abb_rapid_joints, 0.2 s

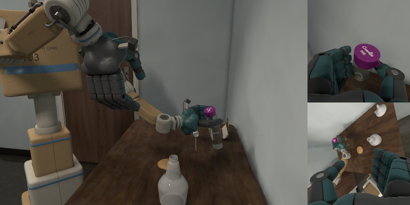R joints 77 -2 39 53 -100 101, 632 152 423, -16 62 -76, 35 -69 -64, 91, tips 0 -59 181, 43 57 184, 14 57 184, -14 57 184, -43 57 184. L joints 3 26 70 111 67 16, 457 710 176, 28 96 -1, 96 -28 -1, 56, tips 0 49 180, 43 -33 184, 14 -33 184, -14 -33 184, -43 -33 184. Torso joints 615. Camera 1205 -149 547, -81 54 -25, 56 83 -1
T_ROB_R: MoveAbsJ [76.9,-2.1,39.4,52.9,-99.5,100.7], vmax, fine, tool0;
T_ROB_R: g_MoveTo 90.6;
T_ROB_R: Set_thumb [0.0,-59.5,180.6];
T_ROB_R: Set_index [42.7,57.0,183.6];
T_ROB_R: Set_middle [14.2,57.0,183.6];
T_ROB_R: Set_ring [-14.2,57.0,183.6];
T_ROB_R: Set_little [-42.7,57.0,183.6];
T_ROB_L: MoveAbsJ [3.4,25.9,70.2,110.5,66.7,15.7], vmax, fine, tool0;
T_ROB_L: g_MoveTo 56.4;
T_ROB_L: Set_thumb [0.0,48.8,180.5];
T_ROB_L: Set_index [42.7,-33.4,183.8];
T_ROB_L: Set_middle [14.2,-33.4,183.8];
T_ROB_L: Set_ring [-14.2,-33.4,183.8];
T_ROB_L: Set_little [-42.7,-33.4,183.8];
Set_torso [614.6];

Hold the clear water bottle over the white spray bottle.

T_ROB_R: MoveAbsJ [76.9,-2.1,39.4,52.8,-99.5,100.8], vmax, fine, tool0;
T_ROB_R: g_MoveTo 91.6;
T_ROB_R: Set_thumb [0.0,-60.1,180.6];
T_ROB_R: Set_index [42.7,57.4,183.6];
T_ROB_R: Set_middle [14.2,57.4,183.6];
T_ROB_R: Set_ring [-14.2,57.4,183.6];
T_ROB_R: Set_little [-42.7,57.4,183.6];
T_ROB_L: MoveAbsJ [1.1,23.0,74.5,106.2,62.8,15.2], vmax, fine, tool0;
T_ROB_L: g_MoveTo 42.0;
T_ROB_L: Set_thumb [0.0,35.8,178.5];
T_ROB_L: Set_index [42.7,-27.4,182.8];
T_ROB_L: Set_middle [14.2,-27.3,182.8];
T_ROB_L: Set_ring [-14.2,-27.4,182.8];
T_ROB_L: Set_little [-42.7,-28.4,182.8];
